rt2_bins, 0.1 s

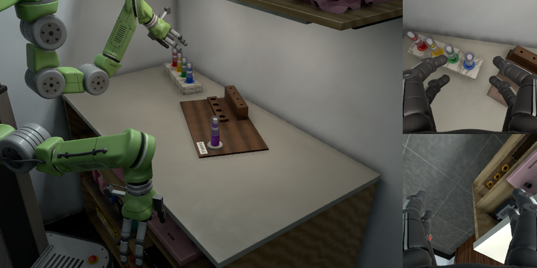R 580 -236 841, 0 0 -100, 0 100 0, 126, tips 18 -74 147, 18 74 147, -18 74 147, -18 -74 147. L 360 634 1023, 37 58 -72, 84 -54 0, 69, tips 18 43 146, 18 -42 146, -18 -42 147, -18 42 146. Base. Camera 920 -890 1556, -25 83 -51, 96 28 -1

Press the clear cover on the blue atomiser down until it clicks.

0 128 128 128 128 128 128 0 128 128 128 128 128 128 128 128 128 128 128 128 126 125 127 128 128 128 113 128 128 128 128 128 128 128 128 128 128 128 128 128 128 128
